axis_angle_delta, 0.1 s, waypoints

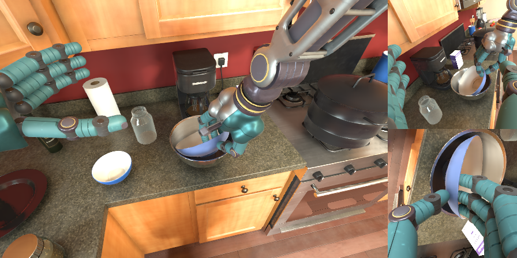R 657 66 181, 40 17 -90, 83 35 43, 8, tips 0 -21 231, 37 21 234, 0 15 232, -37 23 235. L 647 383 435, 46 -88 -7, -86 -43 -26, 202, tips 0 120 232, 37 -117 234, 0 -117 234, -37 -117 234. Camera 227 211 644, 73 -11 -67, -19 -98 -5

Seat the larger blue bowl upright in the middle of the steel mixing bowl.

right position: -2.1 -0.7 0.5; rotation: 0.69 0.14 -0.71 0.4; gripper: 4.0; thumb: 0.0 -2.1 0.0; index: 0.0 1.6 0.0; middle: 0.0 2.0 0.1; ring: 0.0 1.4 -0.1
left position: -0.1 0.0 0.0; rotation: 0.69 -0.57 0.45 0.2
